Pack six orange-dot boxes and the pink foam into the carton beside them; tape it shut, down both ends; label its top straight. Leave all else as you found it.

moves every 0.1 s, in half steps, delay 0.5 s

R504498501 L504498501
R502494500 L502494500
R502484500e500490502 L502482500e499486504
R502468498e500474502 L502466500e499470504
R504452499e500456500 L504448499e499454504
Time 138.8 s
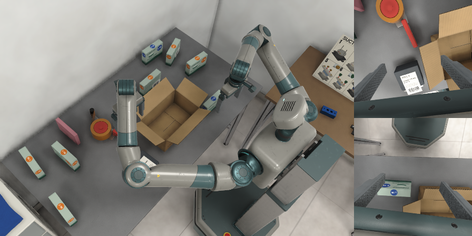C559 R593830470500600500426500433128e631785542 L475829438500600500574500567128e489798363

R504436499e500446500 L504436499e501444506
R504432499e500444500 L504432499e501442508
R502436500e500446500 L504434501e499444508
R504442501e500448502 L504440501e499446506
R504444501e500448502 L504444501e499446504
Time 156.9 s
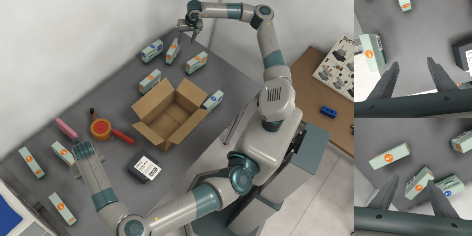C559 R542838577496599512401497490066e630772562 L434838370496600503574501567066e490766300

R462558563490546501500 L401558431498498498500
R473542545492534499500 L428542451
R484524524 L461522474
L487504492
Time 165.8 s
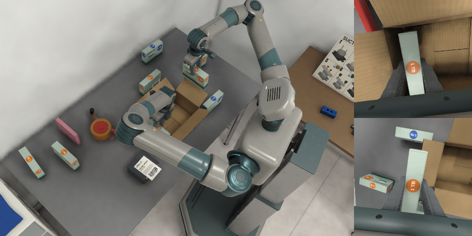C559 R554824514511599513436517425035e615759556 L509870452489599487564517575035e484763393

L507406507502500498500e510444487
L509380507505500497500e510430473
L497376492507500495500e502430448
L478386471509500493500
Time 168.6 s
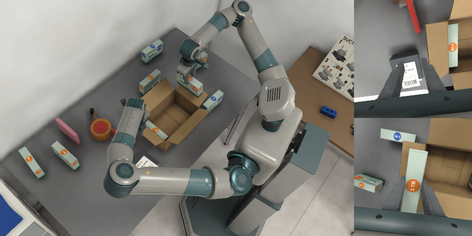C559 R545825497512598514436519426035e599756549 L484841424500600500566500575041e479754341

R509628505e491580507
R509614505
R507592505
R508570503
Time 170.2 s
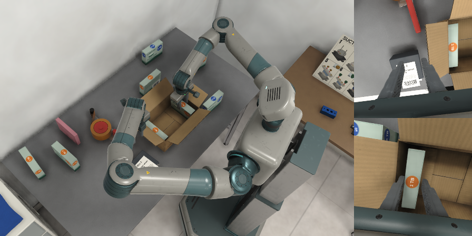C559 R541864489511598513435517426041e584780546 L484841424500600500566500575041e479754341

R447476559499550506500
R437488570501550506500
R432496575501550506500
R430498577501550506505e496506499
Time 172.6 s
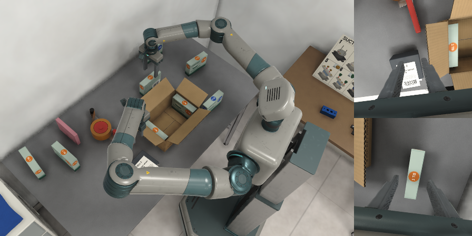C559 R496857535501600499423501564067e581778543 L484841424500600500566500575041e479754341

R502498498
R502504498
R500534500502500502500
R500568502
R502588502
R502588502
R502562500
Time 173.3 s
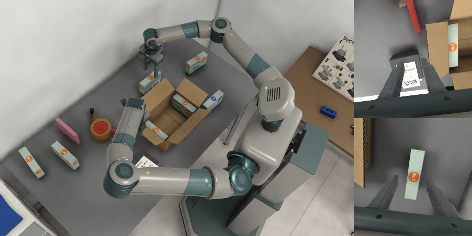C559 R496857535501600499424501564067e581778543 L484841424500600500566500575041e479754341

hold
hold
hold
hold
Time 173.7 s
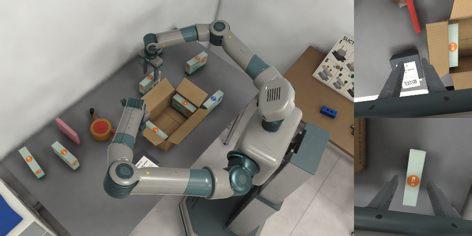C559 R496867535500600500424500564067e580783543 L484841424500600500566500575041e479754341

R502498500502500500460
R502498500502500500460
R502498498500500500460
R502498498500500500490
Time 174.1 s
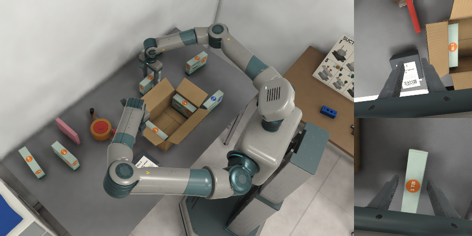C559 R496873535500600500424500564067e580787543 L484841424500600500566500575041e479754341

R502492498500504500490
R502460498502516500490e494474497 Le499502504
R502422500504532501500
R502388500506544501500
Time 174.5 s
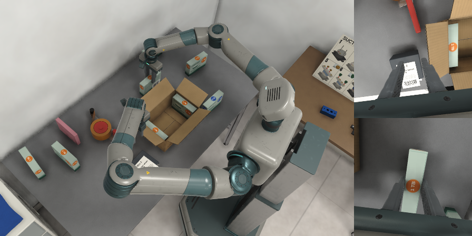C559 R496873535500600500424500564035e580787543 L484841424500600500566500575041e479754341

R502374500506550501500
R504374501506550501500
R506376499506550501500
R511384496506550501500
R518392490506552501500
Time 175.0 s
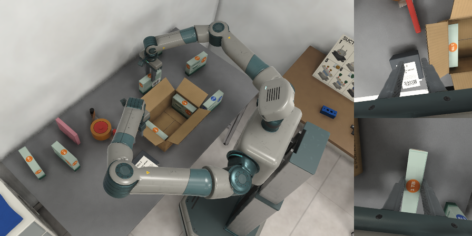C559 R496864535500600502433498574035e580781543 L484841424500600500566500575041e479753341

R528404486508552499500
R539414481506552499500
R550428475506552499500e522448501
R559438470506552501500e531452507
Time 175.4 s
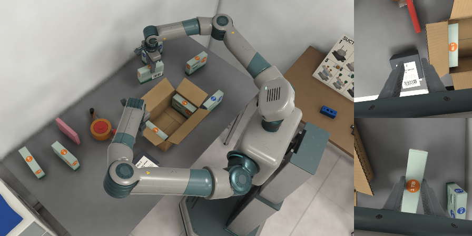C559 R496847535500600505453496588035e581773543 L484841424500600500566500575041e479753341

R572452462506550501500e535454509
R581462455506550501500
R592476449506550499500
R601484446506552499500
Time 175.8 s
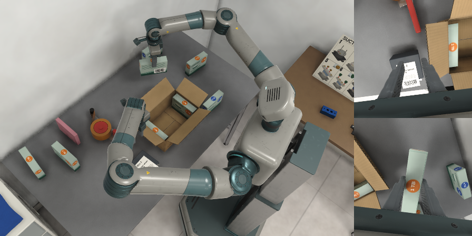C559 R501831533502600509484492598035e584761542 L484841424500600500566500575041e479753341

R605492443504552499500
R610494439504552499500
R610496439504552499500
R612498438506552499500e543476510
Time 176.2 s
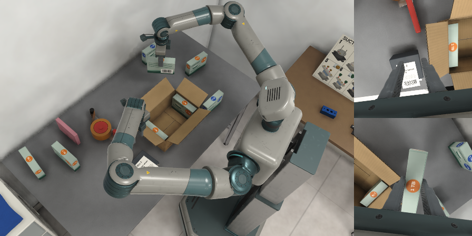C559 R513824526504599512512488599035e592754545 L484841424500600500566500575041e479753341

R610498437506552499500e539476508
R606498441506548499500e536476505
R577498457502536498500e524484503
R544498474
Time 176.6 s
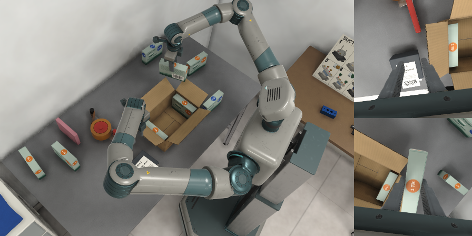C559 R528824519507599513536485592035e598751547 L484841424500600500566500575041e479753341

R518498490
hold
R502498498
hold
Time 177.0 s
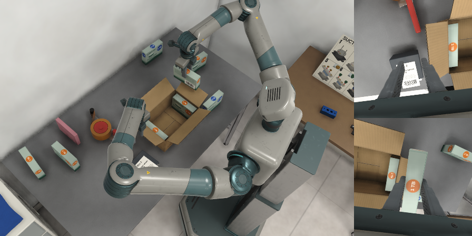C559 R545824509510598514560482578035e606747549 L484841424500600500566500575041e479753341

R491496476
R469496437
R446498399502500502500
R431502375
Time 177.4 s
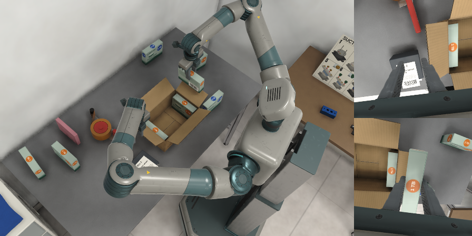C559 R548824507512598513564482574035e608746549 L484841424500600500566500575041e479753341

R435524379
R450562402e395520442
R469600435e418546464
R487626468
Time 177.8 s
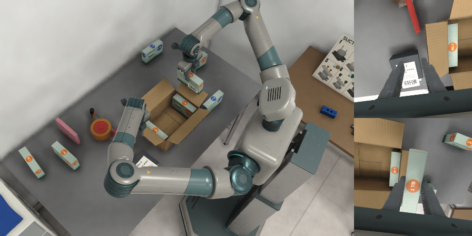C559 R546824503512598513564482574035e605745548 L485840424500600500566500575041e479753341

R499638490
R506640501
R507632505
R509622505
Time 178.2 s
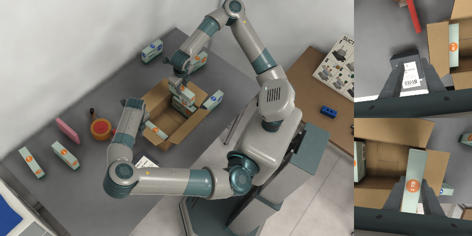C559 R535831483512598514565482574035e583746536 L484841423500600500566500575041e479753341

R509602505e481566503
R507582505e486552502
R506556503e490536501
Re496520501
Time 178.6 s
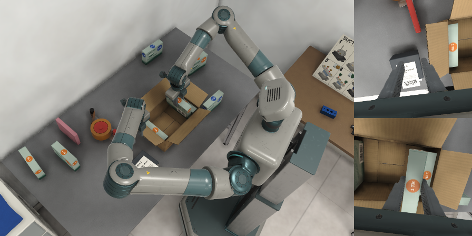C559 R535851482511598514565482574035e578755536 L484841424500600500566500575041e479753341

R504512501500500500510
R504502501500500500506
hold
hold
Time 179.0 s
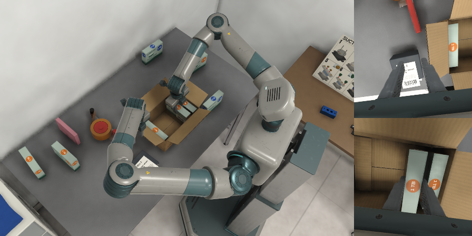C559 R536869483511598514565482574035e574768537 L484841424500600500566500575041e479753341

R501480496
R495446491
R492410489495500503500
R492386489490500511500
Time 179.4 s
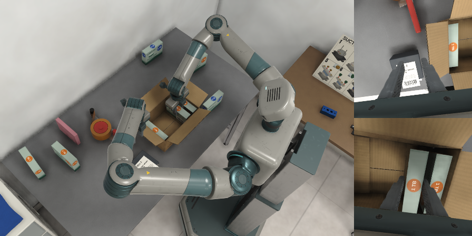C559 R536870483511598514565482574041e574769537 L484841424500600500566500575041e479753341

R495374491484500516500
R497370493479500519500e577440538
R499390494479500517500
R499428496
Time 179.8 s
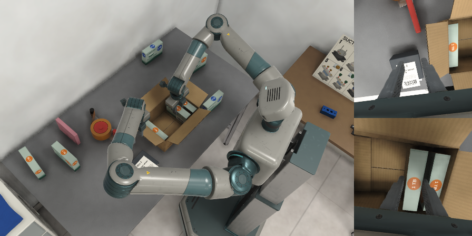C559 R535866483511598513565482574041e574768536 L484841424500600500566500575041e479753341

hold
hold
hold
hold
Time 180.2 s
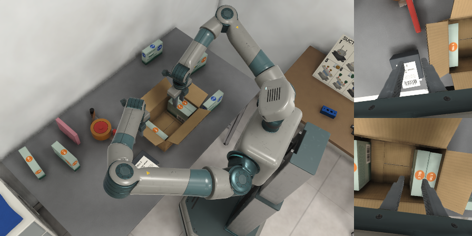C559 R534847481503600505566494575041e582758540 L484841424500600500566500575041e479753341

hold
hold
R504498501
R504498503
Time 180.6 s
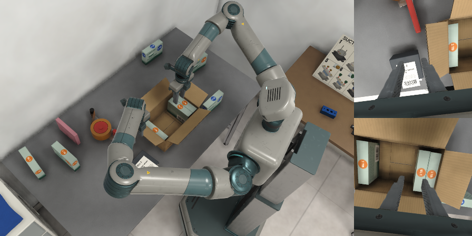C559 R533841481500600500566500575041e588754543 L484841424500600500566500575041e479753341

hold
hold
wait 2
B500502496
B499509486
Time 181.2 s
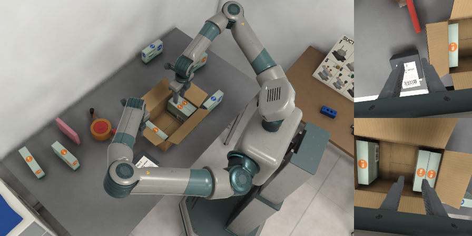C559 R534841481500600501566500575041e588754543 L484841424500600500566500575041e479753341

B499519472
B499529458
B499537445
B499543435
B500548428
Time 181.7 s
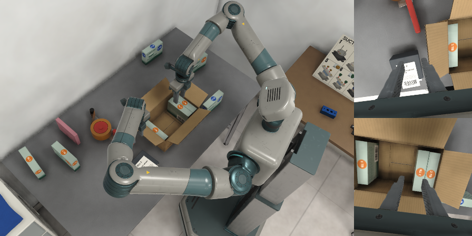C559 R534841482500600500566500575041e589754543 L484841425500600500566500575041e479753341

B500550424
B500550424
B500547428
B499543435
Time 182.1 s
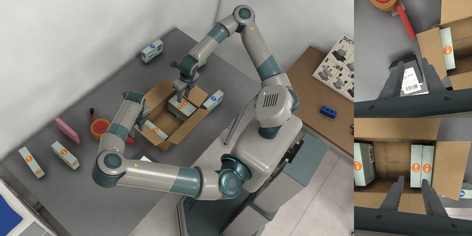C559 R541840482500600501577500564041e605754534 L483841434500600500577500564041e464753353

B499537444
B499529456
B499519470
B499509485
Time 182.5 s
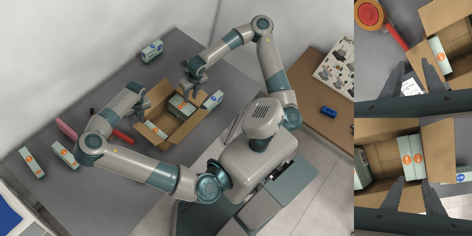C559 R550840481500600501589500546041e624754518 L483841446500600500589500546041e447753372

hold
hold
hold
hold
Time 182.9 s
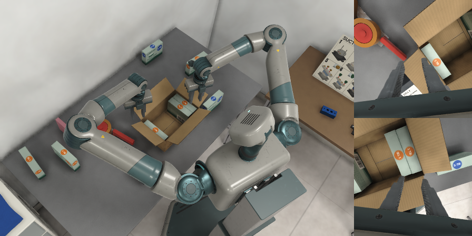C559 R555840480500600501594500534041e632754508 L484841454500600500594500534041e440753383

hold
R506500543500514500503 L462506480500494500503
R511502591500528500505 L426512465500486500506
R515504632500540500500 L394518450500480500500
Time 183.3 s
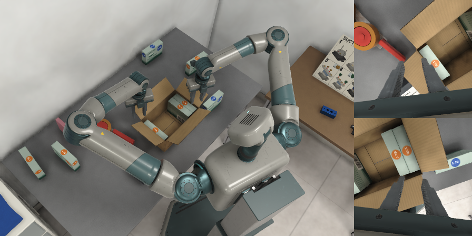C559 R556841480500600500595500533041e635754506 L485841455500600500595500532041e439753386

R515504644500544500503 L383520444500478500500e463530410
R517502646500546500500 L377522442500478500500e467528406
R517502646502548500503 L377520442500478502505
R519502648502548500500 L379520444500478502500
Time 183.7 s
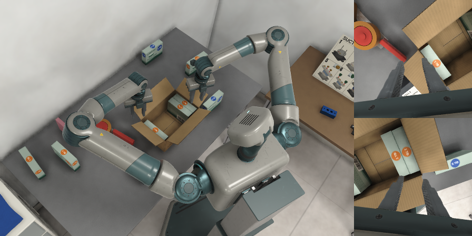C559 R556841483500600501596500530046e635754506 L482841454500600500594500534047e439754385

R519504648502546500503e493516505 L379520444500478502503
R518504650502546500500 L379520444500478502500
R517504650502546500503 L377522444500478502503
R517502648504546501500 L379520442500478502500e491526436
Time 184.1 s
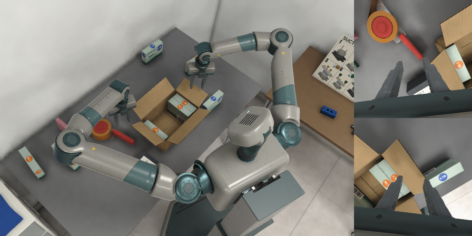C559 R558841505500600499600500506052e641758507 L464845445501600500589500545052e432758370

R517502648504546501500 L379520442500478500503e493528438
R517502648504546501500 L379520444500480502500e495524449
R517504646502546500505 L379520444500480502500e496524455
R515510636502544500500 L384520447500480502500e497522463
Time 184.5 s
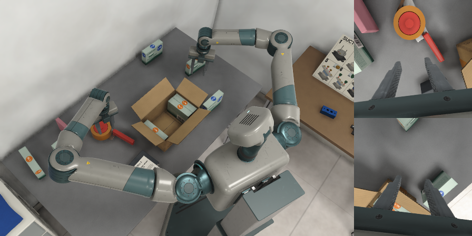C559 R560842529500600499598499480058e642761508 L444848437500600500583500555058e429763356

R512516625502544500503 L392518450500480502505e498520473
R510544596504544501500 L392518450500480502500e499518480
R507580564504544499500 L390518448500480502500e500514484
R506586531504536499500 L407514456500482502500
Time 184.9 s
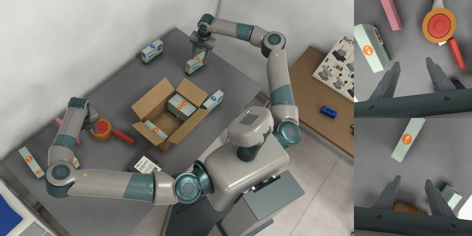C559 R563843553500600499590500456063e637764509 L424852428501600500576500565061e428768344

R504562513 L444506472
R503528505502512500500 L476500486
hold
hold
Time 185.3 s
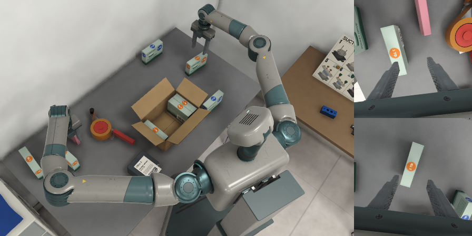C559 R564847572500600499576499435066e623771509 L406855419501600500569500573066e427772338

hold
hold
hold
L504496501
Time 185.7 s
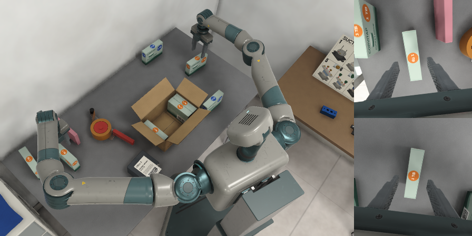C559 R565857575500600500567500426066e618779509 L396857415500600500564500577066e427773336

L506496503
hold
hold
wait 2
R507532497 L502532500
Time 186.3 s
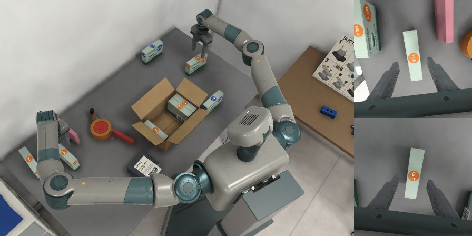C559 R564857575500600500567500426066e618779509 L396857415500600500564500577066e427773336

R508566497502498500500 L502564500502500500500
R508592497 L502588500
R506588499 L502586500
R504562499 L502560498
hold
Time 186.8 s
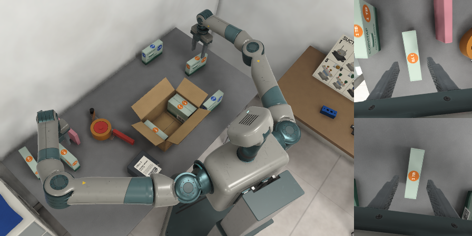C559 R564857575500600500567500426066e618779509 L396857415500600500564500577066e427773337

L504508499
hold
hold
R502500498500500500460 L502498500500500500460
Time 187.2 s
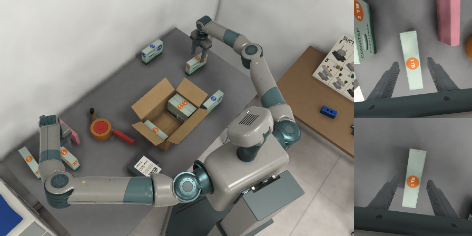C559 R565870575500600500567500426066e617787509 L396870416500600500564500577066e427778339

R502500498500500500460 L502498500500500500460
R503498496500500500460 L502496498500500500460
R503498496500500502465 L502496498500500500464
R503496494500498502500 L502488498
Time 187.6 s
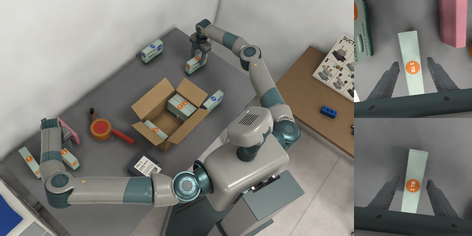C559 R565873575500600501567500426066e617788509 L396873415500600501564500577066e427779339

R499482480500484500500 L502450498498500502500
R493466463500470500500 L502406498
R491450452500458500500 L502368498497500504500
R490442446500452500500 L504352499497500504500e504454499
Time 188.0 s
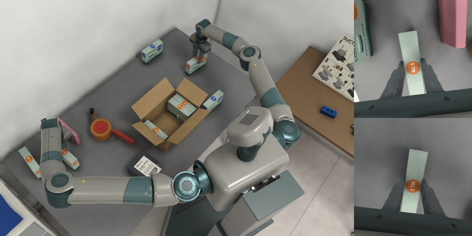C559 R565873576500600501567500426035e617788509 L396873415500600501564499577035e427779339

R490444444498450500500 L508348499495500503500e505452507
R488446444498448500500 L516350502495500503500e506446511
R488448444498450498500 L537360509493502503500
R488446444498450498500 L560370515495502503500
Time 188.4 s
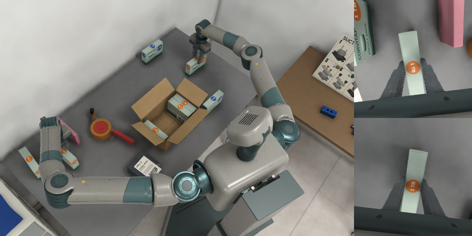C559 R564872573500600501572500431035e620786509 L396868415500600500564500577035e427777338

R488444444500450500500 L590394523495502505500
R488444446500450500500 L611420528495500505500
R490444446500450500500 L629450533495500503500e507462537
R488446446498448498500 L638472536495500503500e507462548
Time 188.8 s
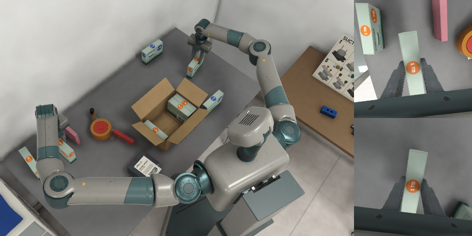C559 R562862564500600501590500456035e628777510 L397842415498600498564503577035e428768336

R488448446498448498500 L642486539496500501500e507466551
R488448446498450500500 L644494537496500501500e507468562
R488446444500450500500 L646496537496502501500e510466570
R488444444500450500500 L646496537496502501500e513464577
